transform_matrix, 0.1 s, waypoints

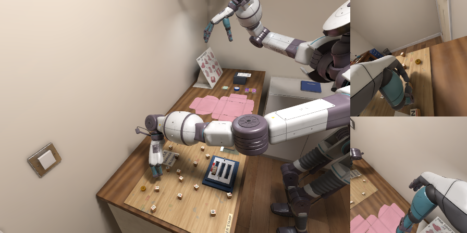R 620 -311 1375, 0 0 -100, 100 0 0, 119, tips 21 -14 152, 30 130 154, 6 130 155. L 901 319 890, 0 0 -100, 26 -97 0, 5, tips 24 -39 133, 27 -75 136, 9 -54 93. Base. Camera 642 915 1644, 19 -81 -56, -98 -18 -8
right matrix: 0.000 1.000 0.003 0.620 1.000 0.000 0.000 -0.311 0.000 0.003 -1.000 1.375; gripper: 0.119; thumb: 0.021 -0.014 0.152; index: 0.030 0.130 0.154; middle: 0.006 0.130 0.155
left matrix: 0.967 0.256 -0.002 0.901 0.256 -0.967 0.000 0.319 -0.002 -0.001 -1.000 0.890; gripper: 0.005; thumb: 0.024 -0.039 0.133; index: 0.027 -0.075 0.136; middle: 0.009 -0.054 0.093
base: 0.000 0.000 0.000

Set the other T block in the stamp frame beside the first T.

right matrix: 0.001 1.000 0.001 0.620 1.000 -0.001 0.000 -0.310 0.000 0.001 -1.000 1.375
left gripper: 0.000; thumb: 0.024 -0.043 0.133; index: 0.027 -0.069 0.136
